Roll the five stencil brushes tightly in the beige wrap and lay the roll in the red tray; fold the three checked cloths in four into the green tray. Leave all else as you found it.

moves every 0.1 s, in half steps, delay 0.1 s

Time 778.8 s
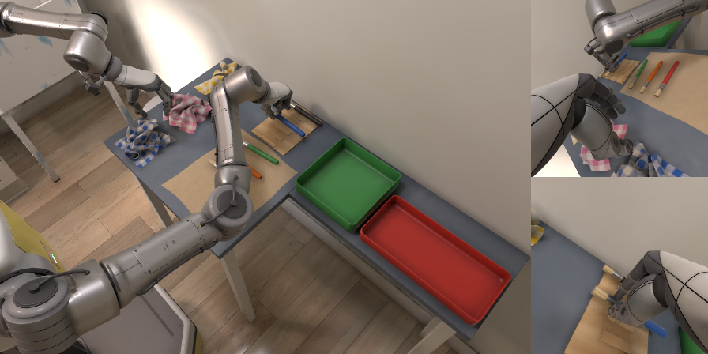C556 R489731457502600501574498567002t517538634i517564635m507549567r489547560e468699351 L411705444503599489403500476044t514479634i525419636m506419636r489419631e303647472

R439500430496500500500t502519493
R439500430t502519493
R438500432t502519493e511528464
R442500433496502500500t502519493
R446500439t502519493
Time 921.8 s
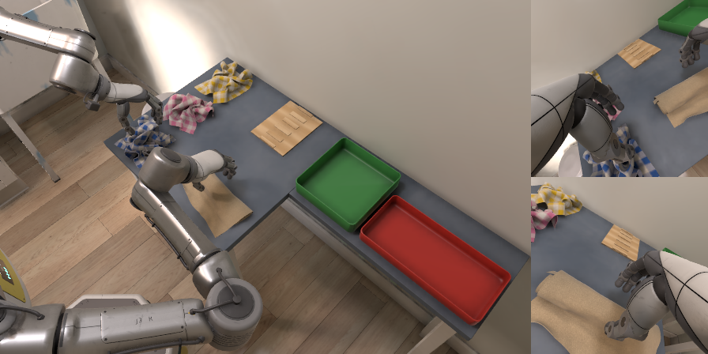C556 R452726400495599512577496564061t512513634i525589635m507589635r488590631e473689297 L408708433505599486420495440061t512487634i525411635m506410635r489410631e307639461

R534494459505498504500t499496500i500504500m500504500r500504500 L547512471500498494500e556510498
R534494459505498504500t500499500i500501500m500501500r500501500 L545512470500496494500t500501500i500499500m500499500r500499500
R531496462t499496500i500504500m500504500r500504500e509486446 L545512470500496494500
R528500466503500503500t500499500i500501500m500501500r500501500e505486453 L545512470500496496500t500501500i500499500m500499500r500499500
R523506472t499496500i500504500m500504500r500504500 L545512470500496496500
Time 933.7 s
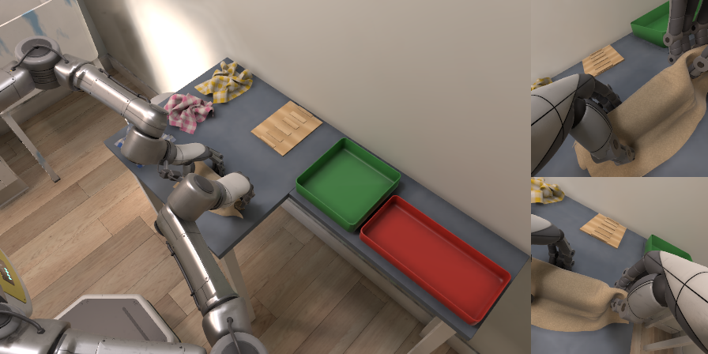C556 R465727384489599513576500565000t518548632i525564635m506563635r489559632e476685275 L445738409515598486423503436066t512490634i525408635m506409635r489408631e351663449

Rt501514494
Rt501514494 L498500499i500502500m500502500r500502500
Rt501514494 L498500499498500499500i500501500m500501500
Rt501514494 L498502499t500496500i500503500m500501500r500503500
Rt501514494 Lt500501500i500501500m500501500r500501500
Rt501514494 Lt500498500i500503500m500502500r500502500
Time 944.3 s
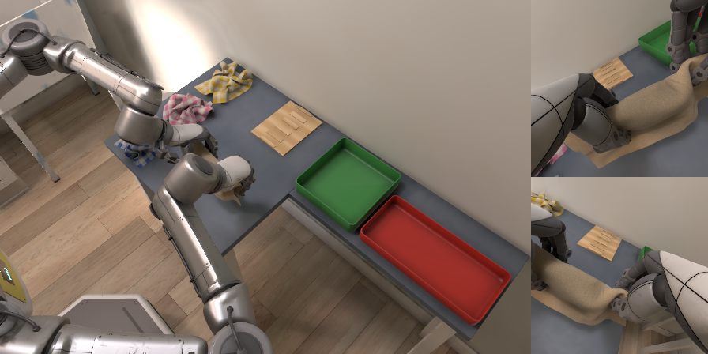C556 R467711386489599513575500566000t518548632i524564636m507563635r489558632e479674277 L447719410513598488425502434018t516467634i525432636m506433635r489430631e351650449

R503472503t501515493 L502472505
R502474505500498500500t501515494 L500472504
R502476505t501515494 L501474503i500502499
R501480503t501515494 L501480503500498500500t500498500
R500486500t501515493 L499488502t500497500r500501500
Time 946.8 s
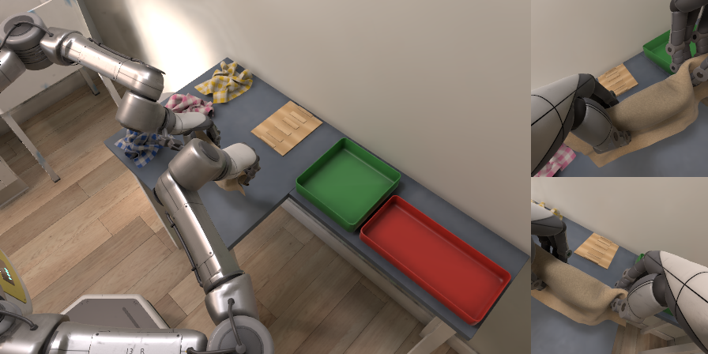C556 R472704389488599513574500567000t518548632i524563636m507563635r489558632e479669279 L451712413513598488427501432018t516467634i525433636m506434635r489433632e353646448

R530496516500496500500t501515493 L526496510500496500500
R536496518502496501500t501515493 L532496512500496500500
R537498520502494501500t501515493 L533498514501494498500
R538498518501494498500t501515493 L533498514501494498500
R536498518501496498500t501515494 L533496514501494498500
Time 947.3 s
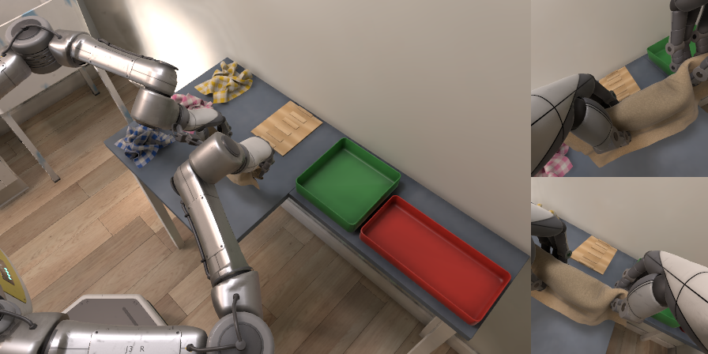C556 R482704394488598512570500571000t518548632i524564636m507563635r489558632e480669281 L460712416513598489430501429018t516467634i525433636m506434635r489433632e359647445

R536498518501496498500t501515494 L533496514
R535496520500496500500t501515494 L531496514501496498500
R537496520500494500500t501515493 L531498514500494500500
R538496518501494498500t501515493 L531498514500494500500
R536498518t501515493 L534498513501494498500
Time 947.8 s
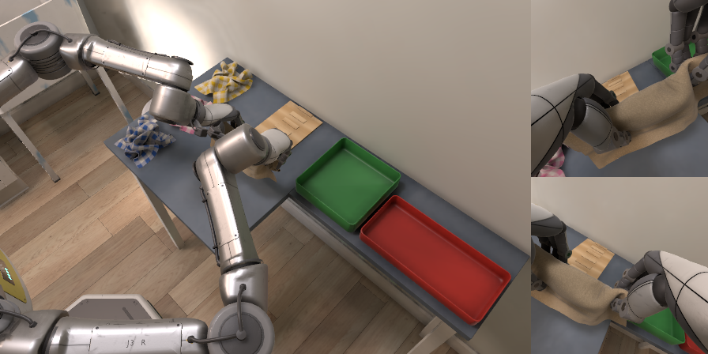C556 R491704398487598511567500574000t518548632i524564636m507563635r489558632e480668285 L468712420513598489433501426018t516467634i525433636m506434635r489433632e365648440

R536498518501496498500t501515493 L534496513501494498500
R535498520500494500500t501515494 L533496514501494498500
R535496520500494500500t501515494 L531496514501496498500
R535496520503496499500t501515494e499490525 L531498514501496498500
R536496518503496499500t501515493e498492527 L531498514501494498500
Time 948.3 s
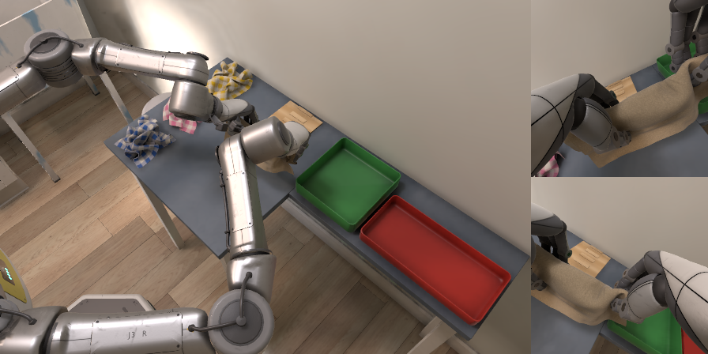C556 R502704403486598511563500577000t518548632i524564636m507563635r489558632e479667290 L478712423514598490436501423018t516467634i525433636m506434635r489433632e371650434

R539496517501496498500t501515493 L533496514501494498500
R534498517501496498500t501515493 L531496514500494500500
R530496517501496498500t501515494 L527498512
R525496514500496500500t501515494 L520496510501496498500
R520496510t501515494 L516496508
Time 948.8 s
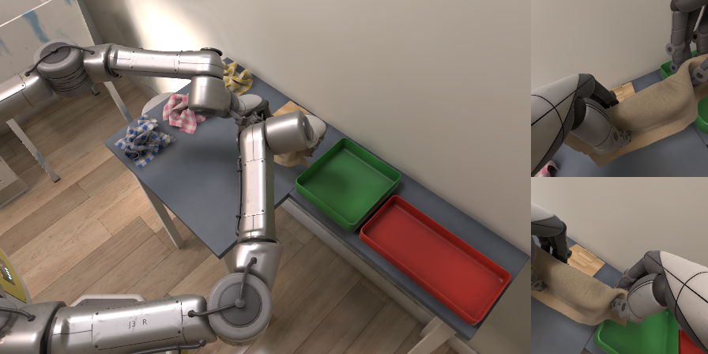C556 R511704408486598511560500580000t518548632i524564636m507563635r489558632e479665297 L486712427514599490440501420018t516467634i525433636m506434635r489433632e378651427

R512498507501498498500t501515493 L511496504503498499500
R509496505t501515493 L507496505
R505496504t501515493 L502496501
R499496502t501515493
Rt501515494
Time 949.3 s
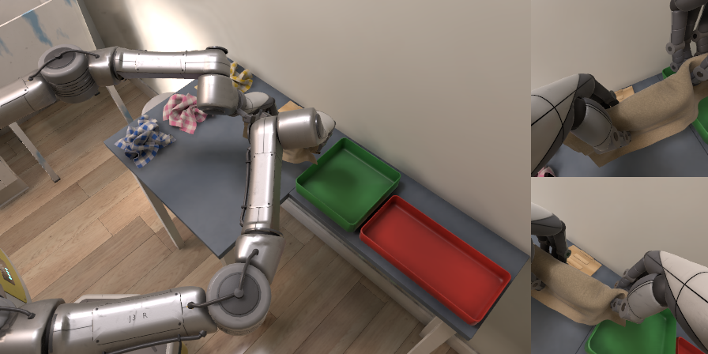C556 R515704409486599511559500580000t518548632i524564636m507563635r489558632e478665299 L489712428515599492441502419018t516467634i525433636m506434635r489433632e380652425

Rt501515494
Rt501515494
Rt501515493
Rt501515493 B500499500
Rt501515493 B501498499
Rt501515493 B501497499
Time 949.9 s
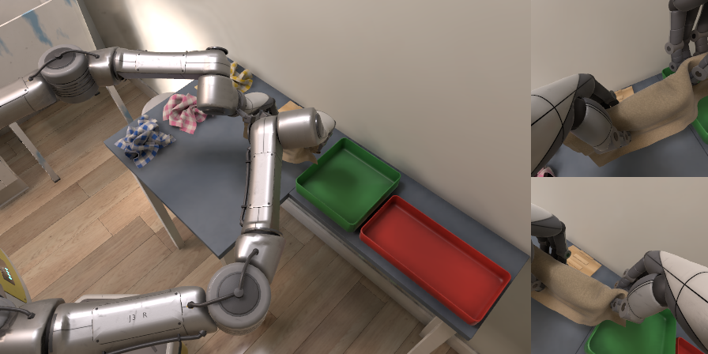C556 R515704409487599511559499580000t518548632i524564636m507563635r489558632e479665298 L490711428515599492441502419018t516467634i525433636m506434635r489433632e380652424

Rt501515494 B502496499
Rt501515494 B502494498
Rt501515494 B502493498
Rt501515493 B502493498
Rt501515493 B503492497
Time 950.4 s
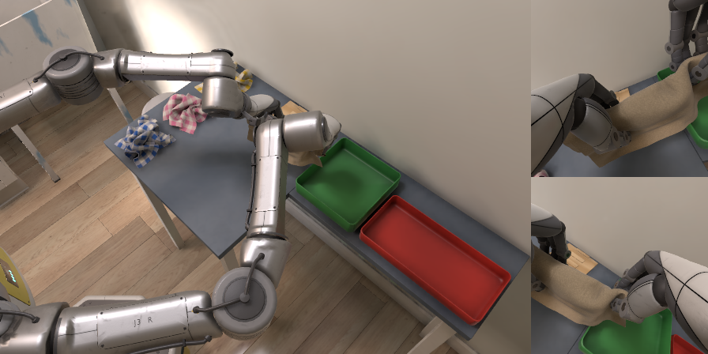C556 R519704406487598511560499580000t518548632i524564636m507563635r489558632e481665296 L493712425515599492441502420018t516467634i525433636m506434635r489433632e383652423

Rt501515493 B503491497
Rt501515493 L497498501 B504491497
Rt501515494 B504490497
Rt501515494 B504490496
Rt501515494 B503489497
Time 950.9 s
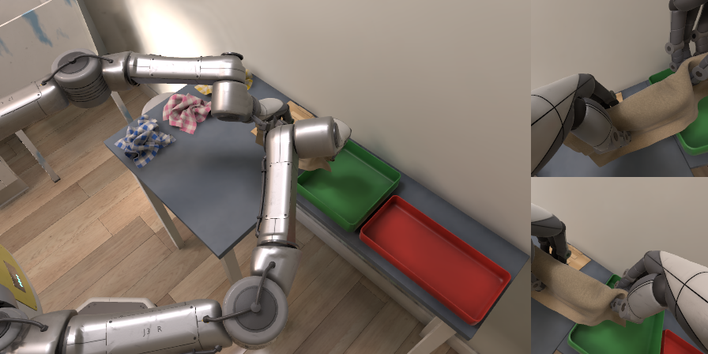C556 R524704402487599511561499579000t518548632i524564636m507563635r489558632e486665292 L499712421515599491440502420018t516467634i525433636m506434635r489433632e390652420

Rt501515493 B503490496
Rt501515493 B504490496
Rt501515493 B504490496
Rt501515493 B504490497
Rt501515494 B503490498
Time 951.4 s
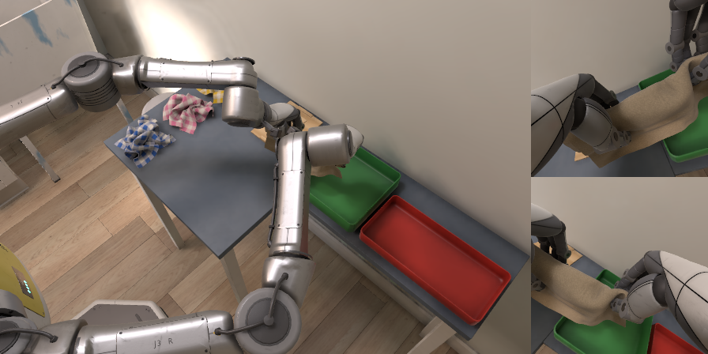C556 R531704397487599511562499579000t518548632i524564636m507563635r489558632e491665288 L506712417514599491439502421018t516467634i525433636m506434635r489433632e396652416

Rt501515494 B503491497
Rt501515494 B503492497
Rt501515493 B503493497
Rt501515493 B502494498
Rt501515493 B501495499
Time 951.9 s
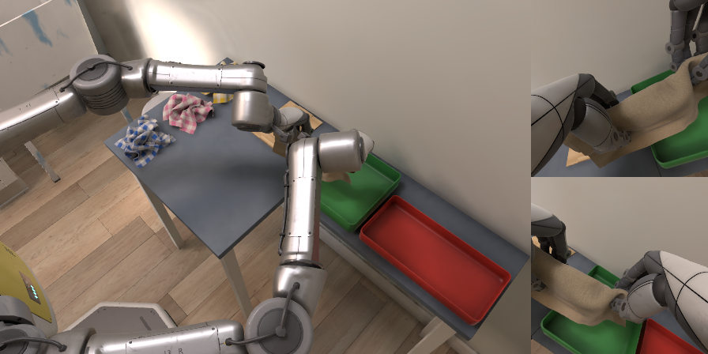C556 R535704393487599511563499578000t518548632i524564636m507563635r489558632e494665284 L511712413514599491438502422018t516467634i525433636m506434635r489433632e401652414

Rt501515494 B501496499
Rt501515494 B501497499
Rt501515494
Rt501515493
Rt501515493 B501499500
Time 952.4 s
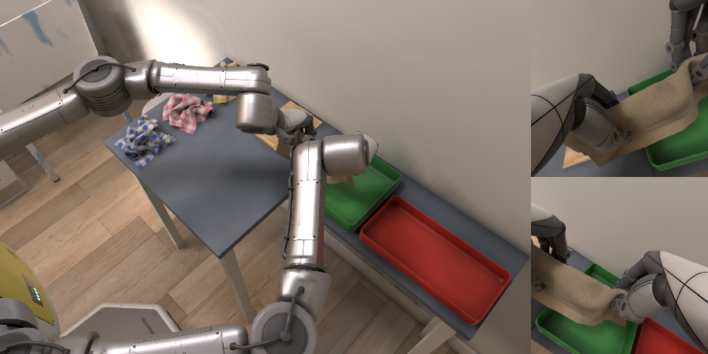C556 R537704392487598511563499578000t518548632i524564636m507563635r489558632e495665283 L512712412514599491438502422018t516467634i525433636m506434635r489433632e402652413

Rt501515493 B501498499
Rt501515493 B501497499
Rt501515494 B501496499
Rt501515494 B502494498
Rt501515494 B502493498
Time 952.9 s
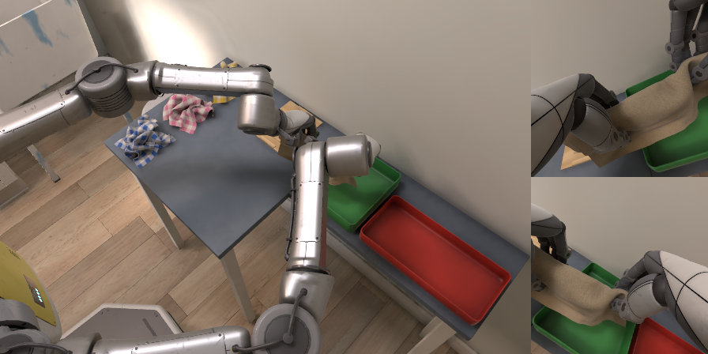C556 R538704390487599511563499578000t518548632i524564636m507563635r489558632e497665281 L514712410514599491437502422018t516467634i525433636m506434635r489433632e404652412

Rt501515493 B503493498
Rt501515493 B503492498
Rt501515493 B503491497
Rt501515493 B503491497
Rt501515494 B504491496
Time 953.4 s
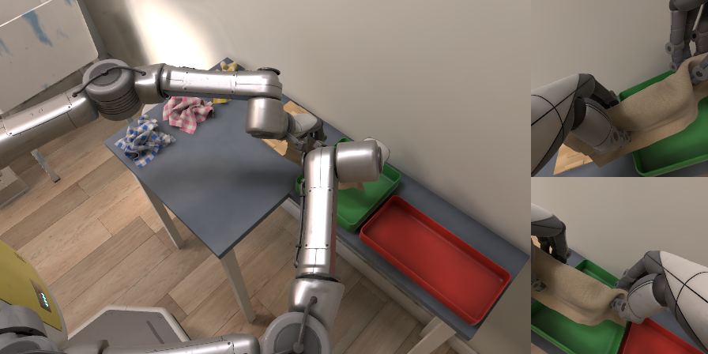C556 R544704386487599511564499577000t518548632i524564636m507563635r489558632e501665278 L520712406514599491437502423018t516467634i525433636m506434635r489433632e409652409

Rt501515494 B504490496
Rt501515494 B504489497
Rt501515493 B503489497
Rt501515493 B503490496
Rt501515493 B504490496
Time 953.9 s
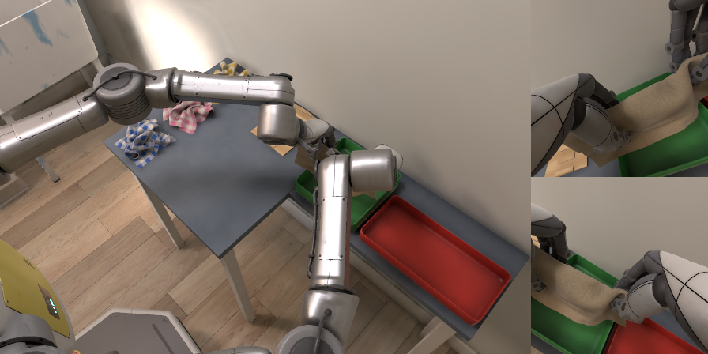C556 R549704381487598512565499576000t518548632i524564636m507563635r489558632e505665273 L525712401514599491436502423018t516467634i525433636m506434635r489433632e416652405

Rt501515493 B504490497
Rt501515494 B503490497
Rt501515494 B503491497
Rt501515494 B503492497
Rt501515493 B503493498
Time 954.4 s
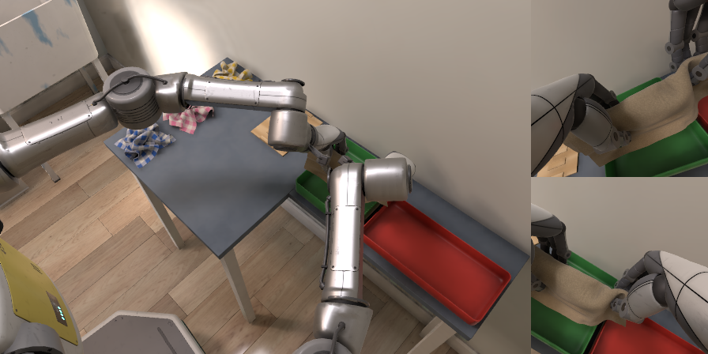C556 R555704376487598512566499575000t518548632i524564636m507563635r489558632e510665269 L531712397514599491435502424018t516467634i525433636m506434635r489433632e421652402

Rt501515493 B502493498
Rt501515493 B502494498
Rt501515494 B502496498
Rt501515494 B501497499
Rt501515494
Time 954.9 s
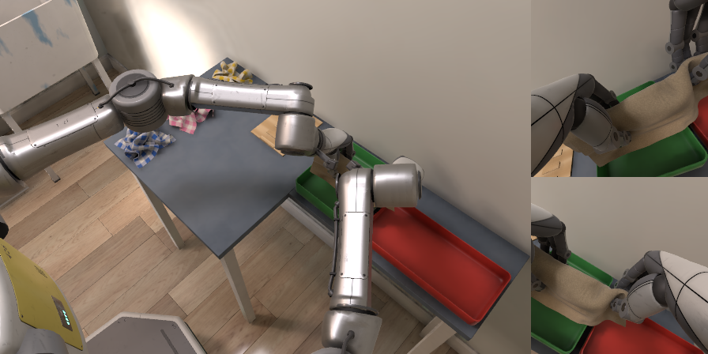C556 R558704373487598512566499575000t518548632i524564636m507563635r489558632e512665267 L534712394514599490434502425018t516467634i525433636m506434635r489433632e424652400

Rt501515493 B500499500
Rt501515493
Rt501515493 B501498499
Rt501515493 B501497499
Rt501515494 B502496499
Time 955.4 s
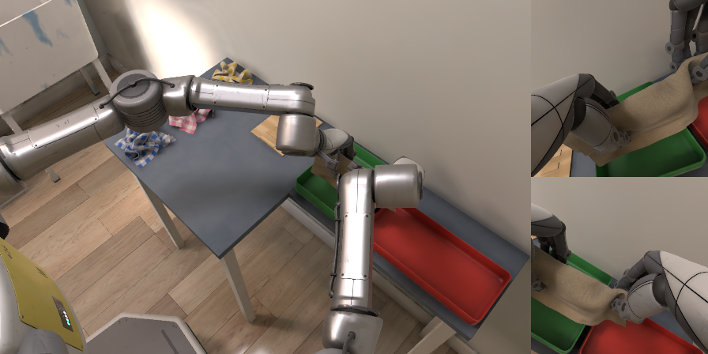C556 R558704373488599512566499575000t518548632i524564636m507563635r489558632e513665266 L535712394514599490434502425018t516467634i525433636m506434635r489433632e425652400

Rt501515494 B502496499
Rt501515494 B502495498
Rt501515493 B502493498
Rt501515493 B503492498
Rt501515493 B503492497
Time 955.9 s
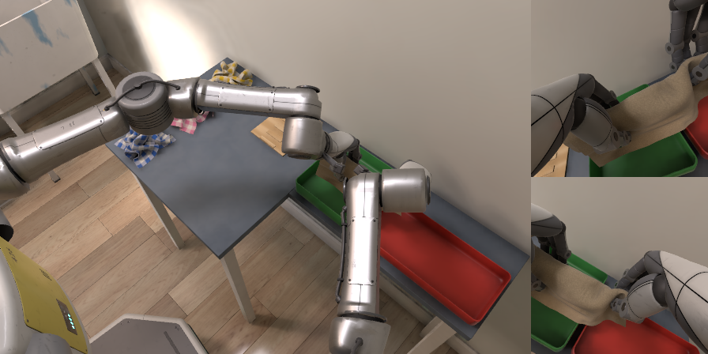C556 R562704370488599512567499575000t518548632i524564636m507563635r489558632e515665263 L538712391514599490434502425018t516467634i525433636m506434635r489433632e429652398

Rt501515493 B503491497
Rt501515494 B503491497
Rt501515494 B503490497
Rt501515494 B504490496
Rt501515493 B504489496
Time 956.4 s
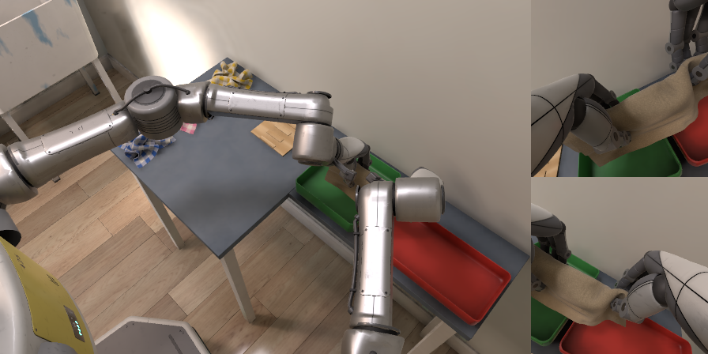C556 R568704364488599512568499574000t518548632i524564636m507563635r489558632e519665259 L544711386514599490433502426018t516467634i525433636m506434635r489433632e434652394

Rt501515493 B504489497
Rt501515493 B503490497
Rt501515493 B504490497
Rt501515494 B504490496
Rt501515494 B504490497
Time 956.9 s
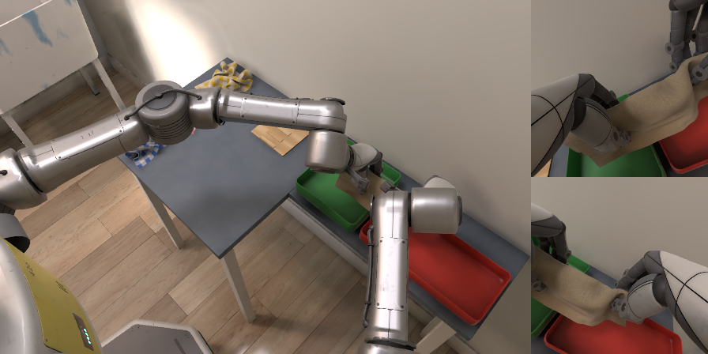C556 R573704359488599512568499573000t518548632i524564636m507563635r489558632e524665254 L550711381514599490432502427018t516467634i525433636m506434635r489433632e441652391

Rt501515494 B503491497
Rt501515493 B503492497
Rt501515493 B502492497
Rt501515493 B502493498
Rt501515494 B502494498
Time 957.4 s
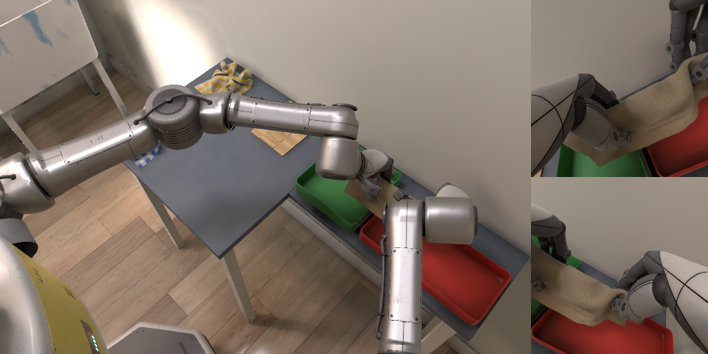C556 R577704355488599512569499572000t518548632i524564636m507563635r489558632e527665250 L555712377514599490431502427018t516467634i525433636m506434635r489433632e445652387

Rt501515494 B502495498
Rt501515494 B502496499
Rt501515493 B501497499
Rt501515493
Rt501515493
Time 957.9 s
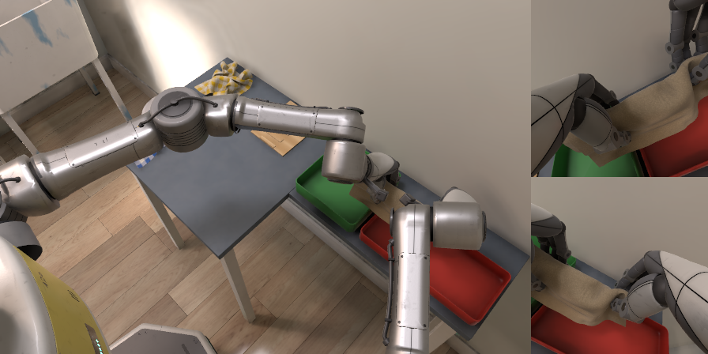C556 R580704353488599512570499572000t518548632i524564636m507563635r489558632e529665248 L557712375513599490431502428018t516467634i525433636m506434635r489433632e448652386

Rt501515493 B501499500
Rt501515494 B501498500
Rt501515494 B501497499
Rt501515494 B501496499
Rt501515493 B502495498
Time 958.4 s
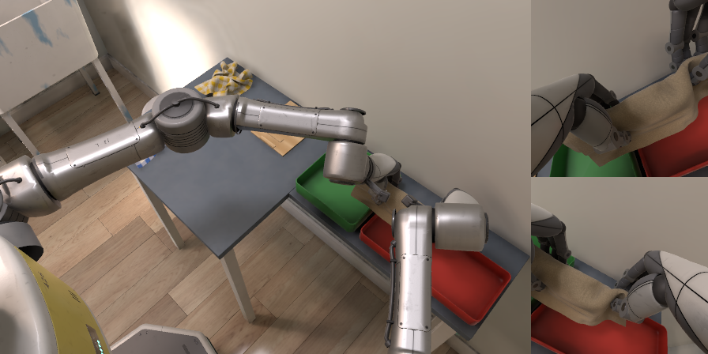C556 R581704352488599512570499572000t518548632i524564636m507563635r489558632e530665247 L558712374513599490431502428018t516467634i525433636m506434635r489433632e449652385

Rt501515493 B502494498
Rt501515493 B502493498
Rt501515493 B503492498
Rt501515494 B503492497
Rt501515494 B503491497
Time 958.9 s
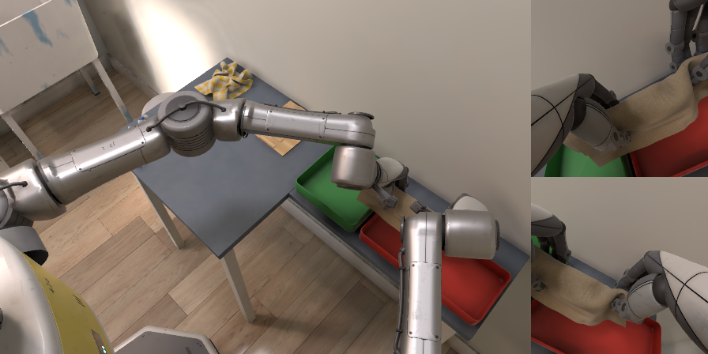C556 R584704348488599513570499571000t518548632i524564636m507563635r489558632e533665244 L562712370513599490430502428018t516467634i525433636m506434635r489433632e453652382

Rt501515494 B503490497
Rt501515493 B504490497
Rt501515493 B504490496
Rt501515493 B504490496
Rt501515493 B504489497
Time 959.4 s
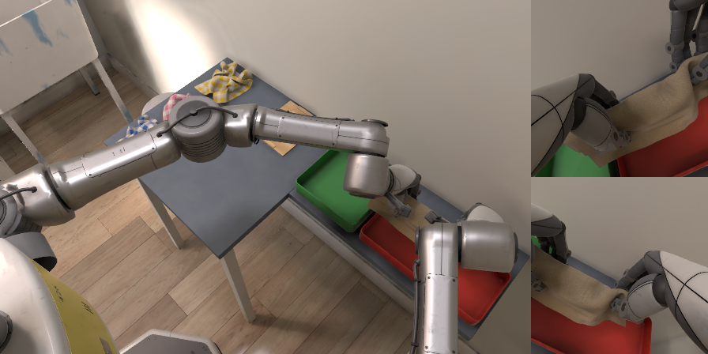C556 R590704342488599513571499570000t518548632i524564636m507563635r489558632e537665239 L568712365513599489429502429018t516467634i525433636m506434635r489433632e459652378

Rt501515494 B504489497
Rt501515494 B503490497
Rt501515494 B503490496
Rt501515493 B503491497
Rt501515493 B504491497
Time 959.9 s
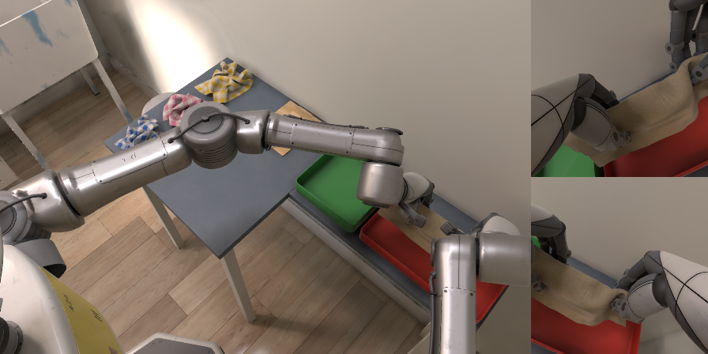C556 R595704337489599513572499569000t518548632i524564636m507563635r489558632e541665234 L573712359513599489428502430018t516467634i525433636m506434635r489433632e464652374

Rt501515493 B503492497
Rt501515493 B503492497
Rt501515494 B502494498
Rt501515494 B502495498
Rt501515494 B502495499
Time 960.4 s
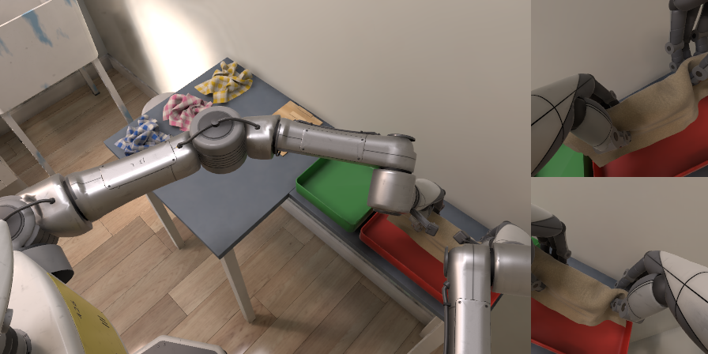C556 R599704332489598513573499569000t518548632i524564636m507563635r489558632e544665230 L577712355513599489428502431018t516467634i525433636m506434635r489433632e469652371

Rt501515493 B501496499
Rt501515493 B501498499
Rt501515493
Rt501515493
Rt501515494
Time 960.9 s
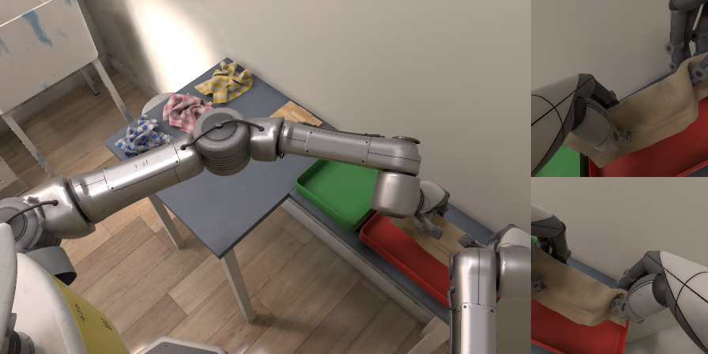C556 R600704331489599513573499569000t518548632i524564636m507563635r489558632e544665229 L578712354513599489428502431018t516467634i525433636m506434635r489433632e470652371

Rt501515494
Rt501515494
Rt501515493
Rt501515493
Rt501515493
Rt501515494
Rt501515494
Rt501515494
Rt501515493
Rt501515493
Rt501515493
Rt501515493
Rt501515494
Rt501515494
Rt501515494
Rt501515493
Rt501515493
Rt501515493
Rt501515493
Rt501515494
Rt501515494
R497500501501500498500t501515494 L497500501501500498500
R499504502504500495500t501515493 L499502502504500495500
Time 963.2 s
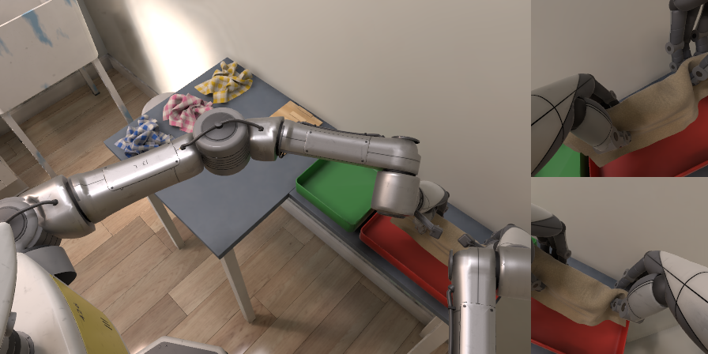C556 R600704331489599513573499569000t518548632i524564636m507563635r489558632e544665229 L578712354513599489428502431018t516467634i525433636m506434635r489433632e470652371

R503510503508502490500t501515493 L503508503507498492500
R507516503511502487500t501515493 L507514503512496490500
R509522503514504486500t501515494 L509518503514496486500
R511524506514504484500t501515494 L511520504516496485500
R508524507515502482500t501515494 L509520505514496486500
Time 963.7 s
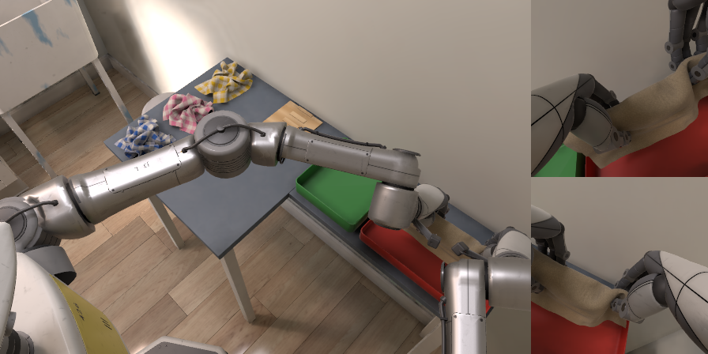C556 R603709333498598521574487566000t518548632i524564636m507563635r489558632e543672225 L581715356522598498430515430018t516467634i525433636m506434635r489433632e471653369

R506524507513502483500t501515493 L509520505514496486500
R504524506512502485500t501515493 L504520506513496488500
R502524505511502489500t501515493 L503520503510498491500
R501524503509502493500t501515494 L501520503507498492500
R499522502507502494500t501515494 L499518502507500494500
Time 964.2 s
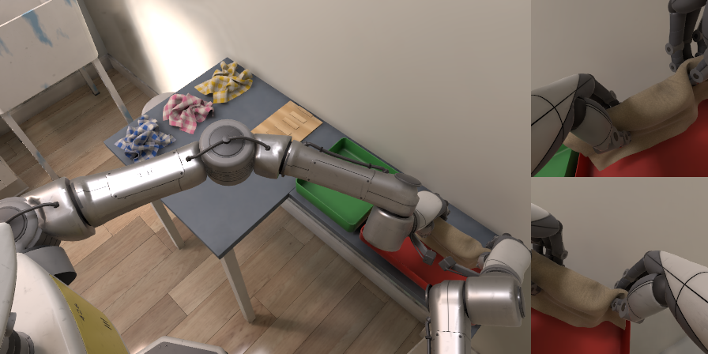C556 R605715335511594531572471563000t518548632i524564636m507563635r489558632e541683223 L584721357531594509434529430018t516467634i525433636m506434635r489433632e472656365

R499520502505502493500t501515494 L497518501507500494500
R497520503505502493500t501515493 L497518501505498493500
R497520501504500495500t501515493 L497518501504498495500
R499518502504500495500t501515493 L497516501503500497500
R499514502t501515494 L497514501503500497500
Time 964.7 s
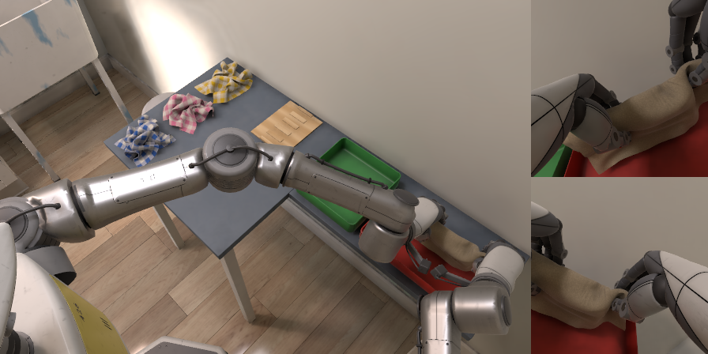C556 R606721335516592535571465561000t518548632i524564636m507563635r489558632e539689223 L585727358536592514437535431018t516467634i525433636m506434635r489433632e473659363

R496512500503502499500t501515494 L496512500
R496508500t501515494 L496508500
R496508499t501515493 L496506500
R496506499t501515493 L496504499
R496504499t501515493 L496502499
